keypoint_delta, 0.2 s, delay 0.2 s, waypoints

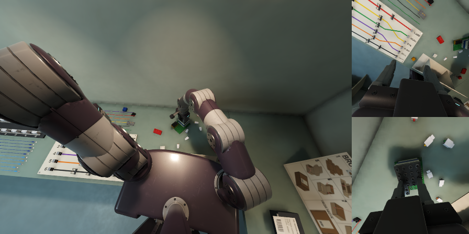R 49 842 469, 1 100 2, 70 0 -71, 36. L -353 527 265, 0 100 0, 95 0 30, 74. Base. Head 12 60. Camera 930, 0 86 50, 100 0 0

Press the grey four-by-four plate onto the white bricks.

R501502505498500498498500498 L500502506500500499500500501 B500500500
